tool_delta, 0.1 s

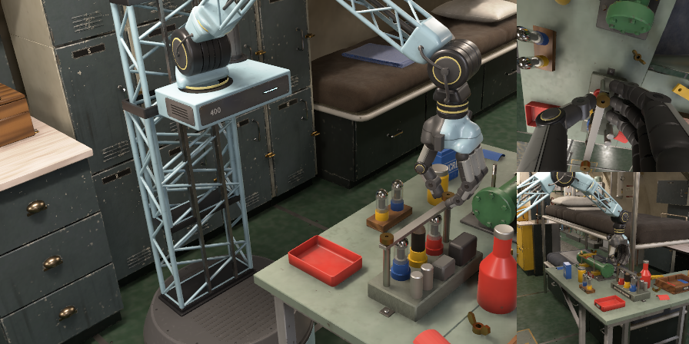R 341 659 1143, 0 100 0, 79 0 -62, 21, tips 0 -23 176, 30 19 177, 0 22 178, -30 17 177. Camera 826, -4 45 89, 100 9 0

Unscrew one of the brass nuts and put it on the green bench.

R500500500500500451485t500504499i500500499m500496499r500501501
